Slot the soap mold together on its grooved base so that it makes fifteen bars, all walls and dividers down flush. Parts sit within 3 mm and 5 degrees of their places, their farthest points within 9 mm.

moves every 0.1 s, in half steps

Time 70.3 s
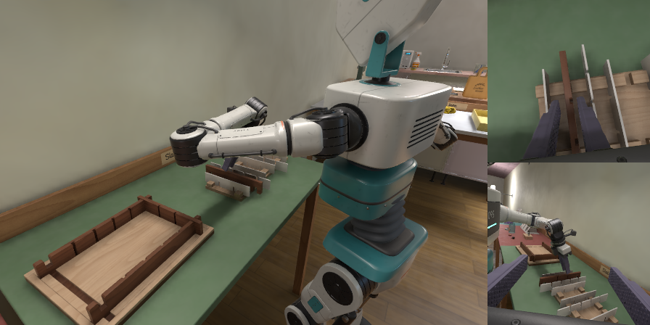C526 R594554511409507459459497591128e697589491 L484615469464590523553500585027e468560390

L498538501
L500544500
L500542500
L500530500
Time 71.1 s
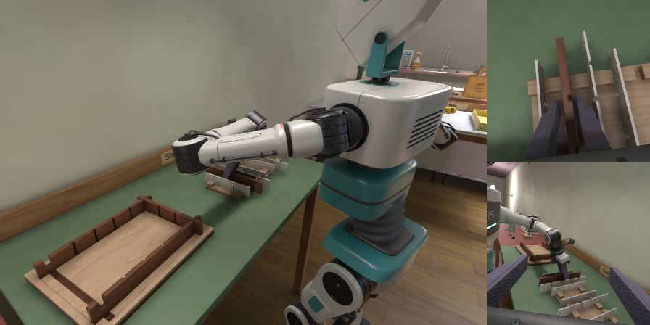C526 R594554511409507459459497591128e697589491 L484625468463590523553500585019e469565390

L500500500
hold
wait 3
L500492500
L500482500
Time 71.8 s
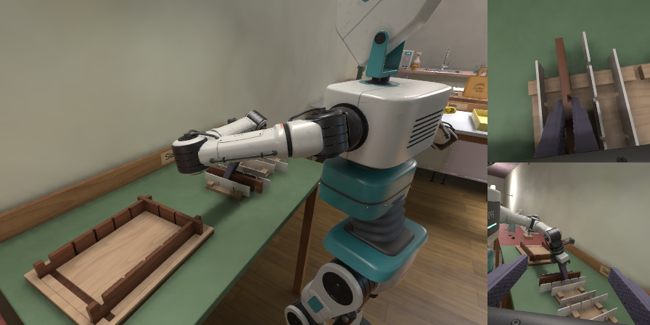C526 R594554511409507459459497591128e697589491 L484624468463590523553500585011e468565390

L500464500
L500450500
L500444500
L497446499e494468502
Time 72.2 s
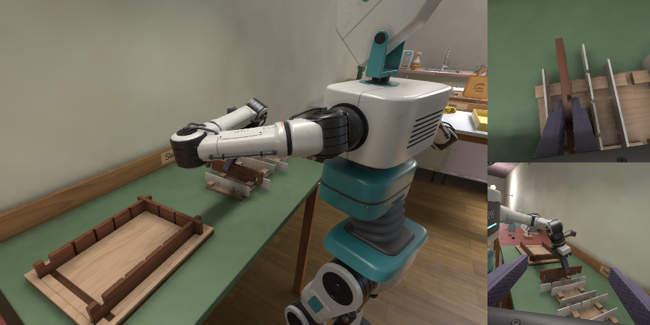C526 R594554511409507459459497591128e697589491 L484614468463590523553500585011e468561390

L487460490e495472487
L472476479
L447488459
L425496442
